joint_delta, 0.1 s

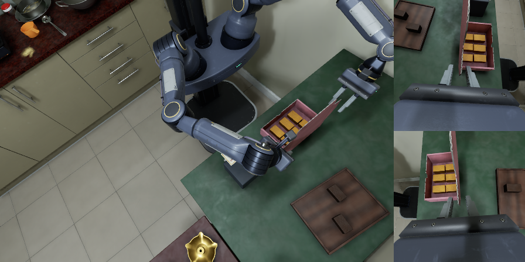R joints 22 78 83 44 120 -90 -72, 649 -101 133, -5 61 -79, 100 8 0, 30. L joints 5 52 -1 56 20 72 81, 631 155 135, 3 -62 -79, -100 -6 0, 30. Torso joints 529. Base. Camera 794 -393 931, -44 10 -89, 54 82 -18

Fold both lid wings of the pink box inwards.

R501503499504499505501500 L498502500504501494500500 B500500500
